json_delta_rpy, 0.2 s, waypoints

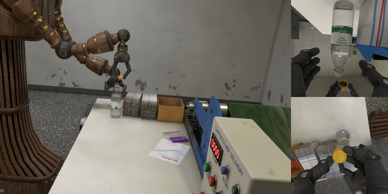R 617 -136 256, 0 -1 -100, -97 23 0, 23, tips 0 -20 145, 23 17 147, 0 21 147, -23 78 145. L 585 -85 150, 14 -96 -23, 99 14 0, 86, tips 0 52 145, 23 -51 147, 0 -51 147, -23 -51 147. Camera 728 -1691 662, 3 95 -32, 100 0 8

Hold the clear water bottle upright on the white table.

{"right": {"position": {"x": 0.1, "y": 0.0, "z": 0.6}, "rotation": {"roll": 0.0, "pitch": 0.0, "yaw": -0.1}, "grip": 0.07, "thumb": {"thumb_x": 0.0, "thumb_y": 8.3, "thumb_z": -2.9}, "index": {"index_x": 0.0, "index_y": -5.9, "index_z": -2.0}, "middle": {"middle_x": 0.0, "middle_y": -7.3, "middle_z": -2.1}, "ring": {"ring_x": 0.0, "ring_y": -0.1, "ring_z": 0.1}}, "left": {"position": {"x": 0.0, "y": -6.8, "z": -4.5}, "rotation": {"roll": 0.1, "pitch": -0.1, "yaw": 0.0}, "thumb": {"thumb_x": 0.0, "thumb_y": 0.2, "thumb_z": -0.1}, "index": {"index_x": 0.0, "index_y": -0.7, "index_z": 0.0}, "middle": {"middle_x": 0.0, "middle_y": -0.4, "middle_z": 0.0}, "ring": {"ring_x": 0.0, "ring_y": -0.7, "ring_z": 0.0}}}
